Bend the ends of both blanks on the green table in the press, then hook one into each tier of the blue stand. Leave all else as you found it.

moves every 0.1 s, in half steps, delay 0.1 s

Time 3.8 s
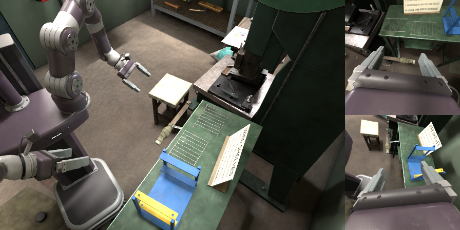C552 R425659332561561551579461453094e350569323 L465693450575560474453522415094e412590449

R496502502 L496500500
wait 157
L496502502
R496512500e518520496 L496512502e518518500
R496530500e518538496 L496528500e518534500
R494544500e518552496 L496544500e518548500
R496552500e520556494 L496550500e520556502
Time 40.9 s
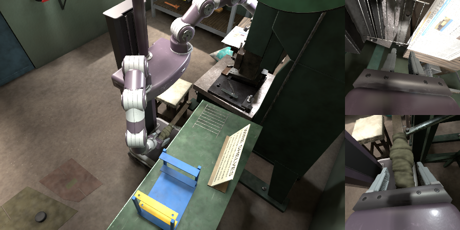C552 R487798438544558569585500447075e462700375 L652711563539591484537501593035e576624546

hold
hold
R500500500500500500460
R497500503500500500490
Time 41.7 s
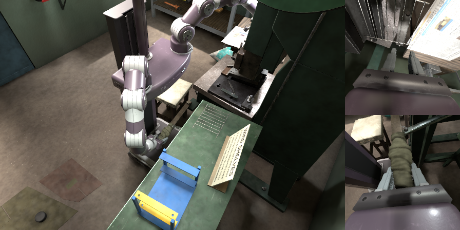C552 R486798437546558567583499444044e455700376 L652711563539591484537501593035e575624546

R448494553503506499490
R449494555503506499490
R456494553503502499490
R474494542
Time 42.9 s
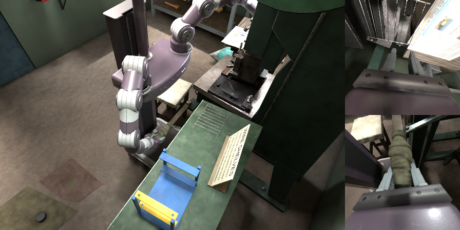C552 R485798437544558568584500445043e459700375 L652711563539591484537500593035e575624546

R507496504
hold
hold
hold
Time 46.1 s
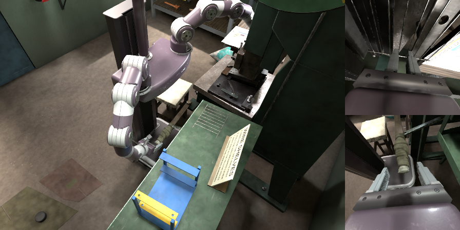C552 R477783420543558569585500447075e448683366 L656734549539591483539500592024e582638540

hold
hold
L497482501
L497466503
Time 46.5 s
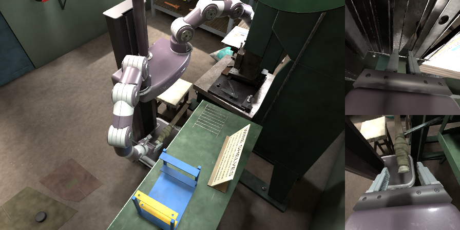C552 R477783420543558569585500447075e448683366 L656734549538591483539500592024e582637540

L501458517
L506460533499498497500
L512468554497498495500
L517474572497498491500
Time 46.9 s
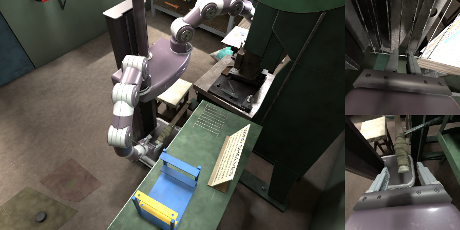C552 R476783420544557569585500447075e448683366 L656726552539590483538500592025e581634541

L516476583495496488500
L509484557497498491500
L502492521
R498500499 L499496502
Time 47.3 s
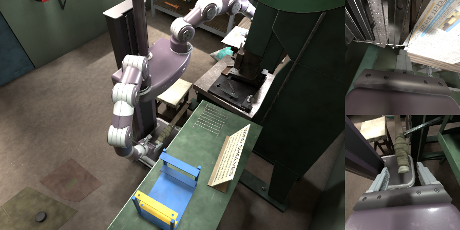C552 R476783420544558569585500447075e448683366 L660722567546587481537501593000e580638550

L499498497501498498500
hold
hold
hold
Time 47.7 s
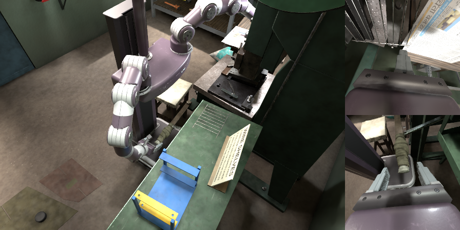C552 R476783420544558569585500447075e448683366 L660722567546587482536500593000e579637549

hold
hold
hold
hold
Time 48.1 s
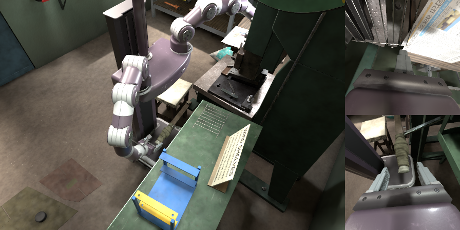C552 R476783420543558569585500447075e448683366 L660722567546587482536500593000e579637549

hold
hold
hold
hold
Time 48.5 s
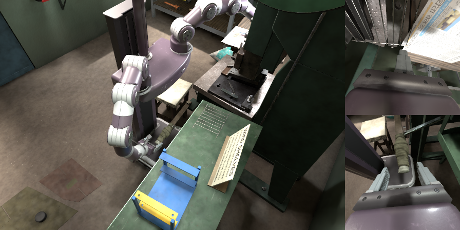C552 R476783420544558569585500447075e448683366 L660722567546587482536500593000e579637549

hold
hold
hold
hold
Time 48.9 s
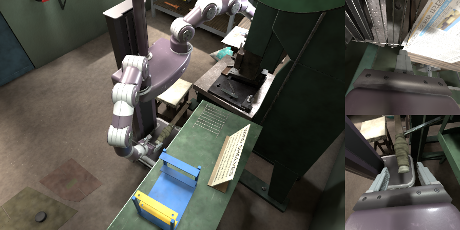C552 R476783420544558569585500447075e448683366 L660722567546587482536500593000e579637549

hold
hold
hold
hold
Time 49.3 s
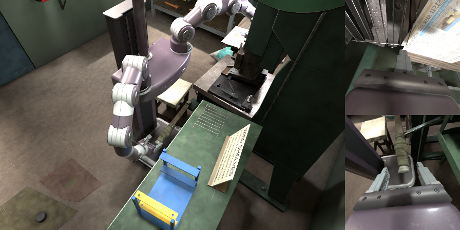C552 R476783420544558569585500447075e448683366 L660722567546587482536500593000e579637549

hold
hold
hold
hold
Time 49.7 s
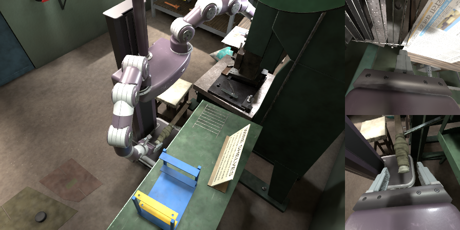C552 R476783420544558569585500447075e448683366 L660722567546587482536500593000e579637549

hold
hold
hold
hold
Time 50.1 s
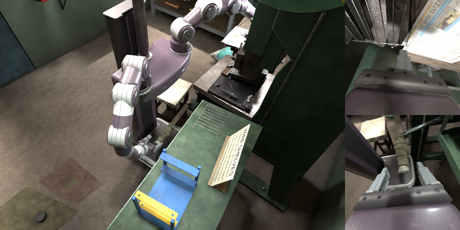C552 R476783420544558569585500447075e448683366 L660722567546587482536500593000e579637549

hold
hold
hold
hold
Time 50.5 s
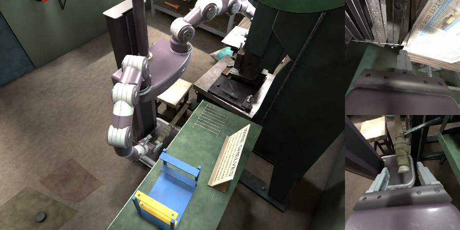C552 R476783420544558569585500447075e448683366 L660722567546587482536500593000e579637549

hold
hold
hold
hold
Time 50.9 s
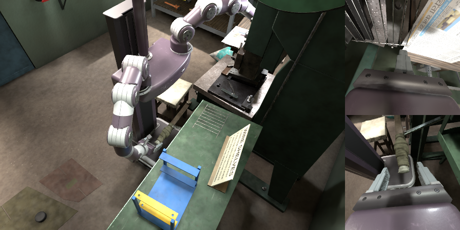C552 R476783420544558569585500447075e448683366 L660722567546587482536500593000e579637549

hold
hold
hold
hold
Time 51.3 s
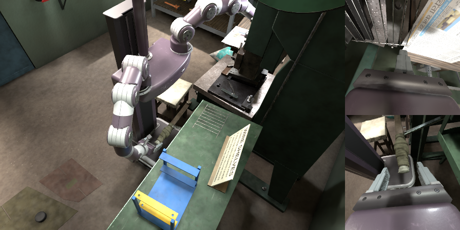C552 R476783420544558569585500447075e448683366 L660722567546587482536500593000e579637549

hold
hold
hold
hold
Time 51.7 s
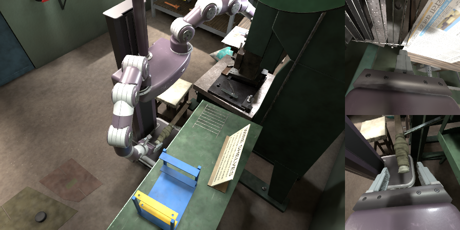C552 R476783420544558569585500447075e448683366 L660722567546587482536500593000e579637549

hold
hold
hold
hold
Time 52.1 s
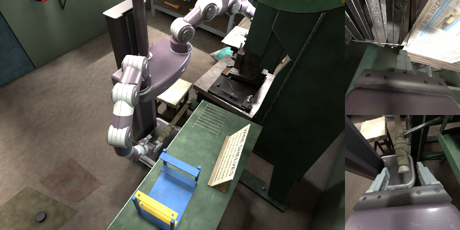C552 R476783420544558569585500447075e448683366 L660722567546587482536500593000e579637549

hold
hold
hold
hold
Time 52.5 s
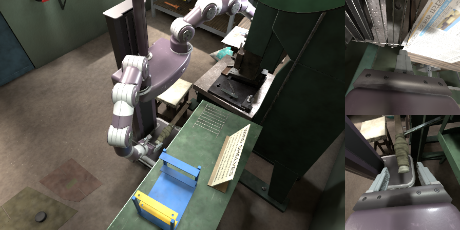C552 R476783420544558569585500447075e448683366 L660722567546587482536500593000e579637549

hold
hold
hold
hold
